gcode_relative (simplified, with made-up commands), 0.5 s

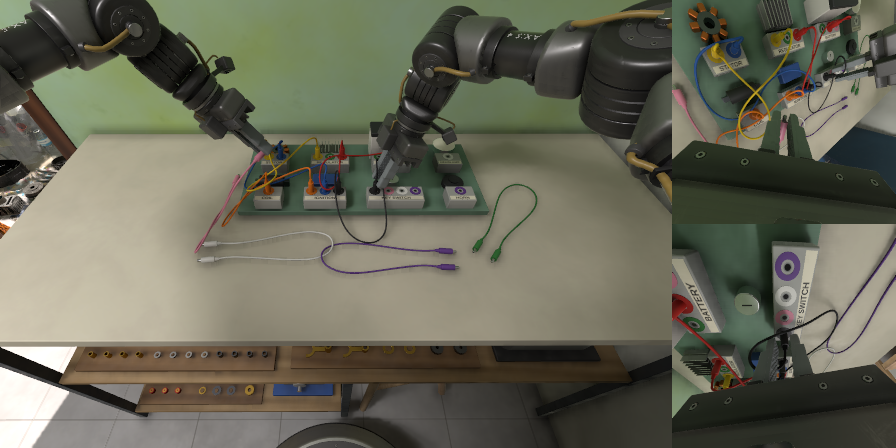R 635 -93 81, -9 33 -94, -96 -26 0, 18. L 637 146 157, 5 -57 -82, -52 -72 47, 11. Base. Camera 127 1 535, 64 0 -77, 0 -100 0

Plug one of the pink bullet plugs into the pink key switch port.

T1 G91 G1 X-5.5 Y-22.0 Z61.5 A-0.5 B-0.2 C-5.2 S36.5
T2 G91 G1 X-15.0 Y-71.1 Z22.2 A-8.2 B28.4 C30.6 S0.0
